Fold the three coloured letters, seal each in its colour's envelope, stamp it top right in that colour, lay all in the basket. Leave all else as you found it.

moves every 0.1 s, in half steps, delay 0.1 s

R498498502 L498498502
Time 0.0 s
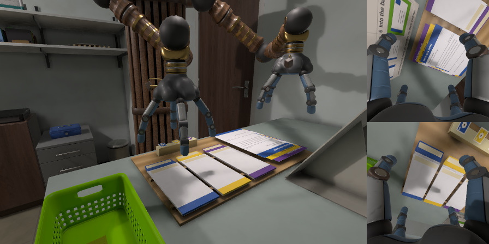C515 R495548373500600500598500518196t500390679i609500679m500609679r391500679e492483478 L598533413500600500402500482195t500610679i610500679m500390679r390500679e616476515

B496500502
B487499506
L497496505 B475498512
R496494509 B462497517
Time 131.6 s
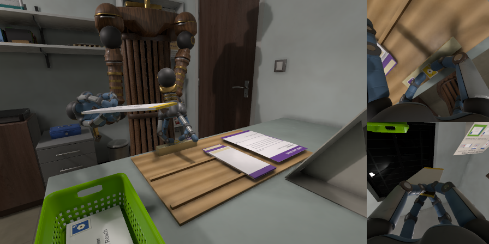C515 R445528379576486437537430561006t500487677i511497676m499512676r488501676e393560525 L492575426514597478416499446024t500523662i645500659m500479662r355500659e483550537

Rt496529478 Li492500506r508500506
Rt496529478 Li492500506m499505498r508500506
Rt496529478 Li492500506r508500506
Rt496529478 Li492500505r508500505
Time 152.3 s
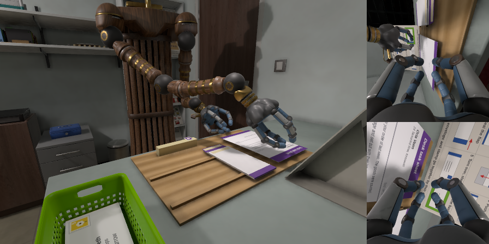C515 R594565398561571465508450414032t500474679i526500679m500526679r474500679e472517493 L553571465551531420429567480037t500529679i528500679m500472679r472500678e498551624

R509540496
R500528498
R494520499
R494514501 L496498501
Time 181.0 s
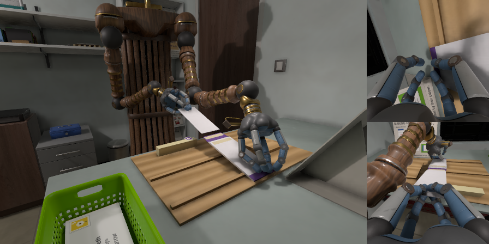C515 R505547465568535435436572472003t500489678i511500679m500511678r489501679e379553572 L564575371505577437416538539031t500525678i526500679m500474679r476498678e515535508

R530510454 Lt500503502r495504502
R517514472m499473481r530497479 Lt500504501r495504501
R506514489 Lt500504501
R500514500 Lr495504502
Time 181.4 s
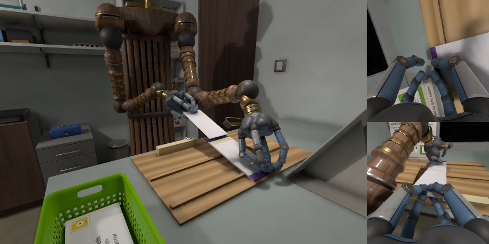C515 R511550455568535435436572472003t500489678i511500679m500511678r489501679e385557562 L564575371505577437416538539032t500525679i526500679m500474679r475499679e515535508

R498516502 Lr494504502
R500512502
R502508498 Lt500504502
R504506491
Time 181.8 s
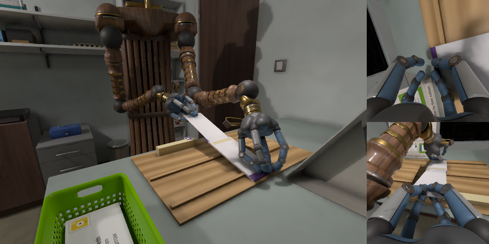C515 R511553455568535435436572472002t500489678i510500679m500511678r489501679e385557563 L564575371505577437416538539032t500526679i526500679m500474679r475500678e515535508

R509508484500500498500 Lr494505502
R514516479495500495500
R516522475491500494500 Lr493504502
R519524470491500496500 L496506503
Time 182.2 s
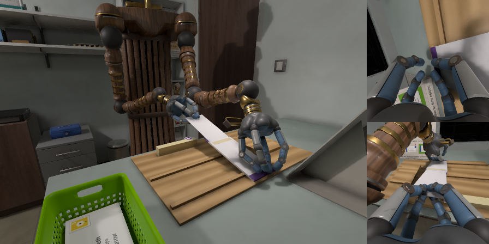C515 R514555451568533435438572471002t500489678i510500679m500511678r489501679e387558560 L564575371505577437416538539032t500526679i526500679m500474679r475500678e515535508

R522522465493500495500 Lr493504503
R522518465495500497500
R519512472
R510504486
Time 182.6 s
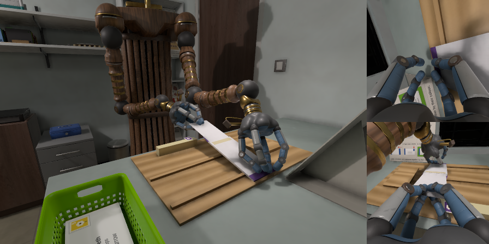C515 R518560443569527433440573467003t500489678i510500679m500511678r489500679e390559555 L564575370505577437416538539033t500526679i526500679m500474679r474500679e515535508

R502500498
hold
Lr493504502
Rt499514492i480501488m499480488r522497486
Rt500504498i494500497m500494497r507499497
Rt500499500i501500500m500501500r499500500
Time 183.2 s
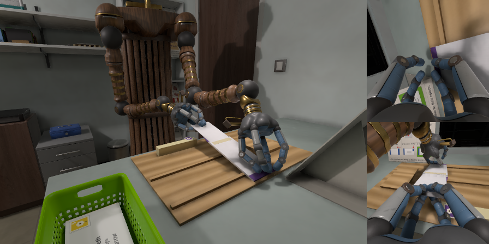C515 R520561441569527433440573467003t500489678i511500679m500511678r489500679e391559553 L564575370505577437416538539033t500526679i526500679m500474679r474500679e515535508

hold
Rt500499499i501500499m500501499r499500499
Rt500498499i502501499m500502499r498499499
Rt500494499i507501499m501506499r493499499
Rt500486500i514501500m501513500r486499499
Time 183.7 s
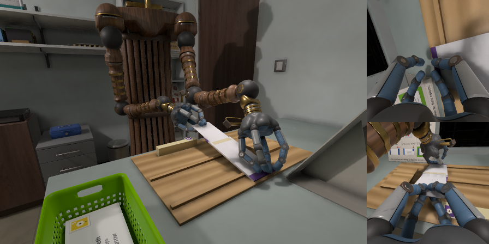C515 R520561441569527433440573467009t500486678i513499679m499514678r486501679e391559553 L564575370505577437416538539033t500526679i526500679m500474679r474500679e515535508

Rt500489501 Lt500504501
Rt500494501i508500501m500507501r492500501
Ri502500501r498500501 Lr493503502
Lt500503501
